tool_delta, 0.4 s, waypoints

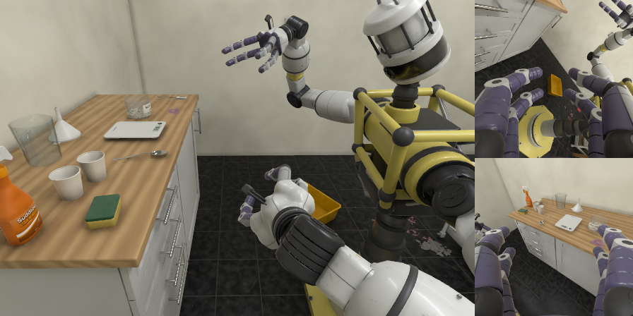R 28 204 1254, -75 34 -57, -59 4 81, 202, tips 29 -117 235, 29 116 235, -29 116 235, -29 -116 235. L 88 474 635, -9 37 92, 61 -71 35, 60, tips 29 46 235, 29 -40 235, -29 -40 235, -29 39 235. Camera 1188, 0 48 87, 100 0 0

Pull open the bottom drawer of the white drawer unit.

R500500500500500500500 L474372558494531460489t500492500i500502500m500502500r500498500
